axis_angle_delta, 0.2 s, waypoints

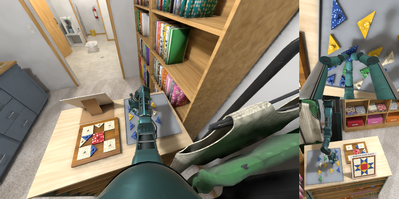R 608 94 908, 0 0 -100, -7 -100 0, 9, tips 0 -12 152, 12 7 152, -11 6 152. Base. Camera 111 -3 1571, 69 -1 -72, -2 -100 0

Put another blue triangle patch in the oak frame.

position: -2.1 4.9 0.8; rotation: -0.01 0.00 1.00 0.9; gripper: 0.0; thumb: 0.0 1.1 -0.5; index: -1.4 -0.8 -0.8; middle: 1.3 -0.8 -0.8
base: 0.0 0.0 0.0
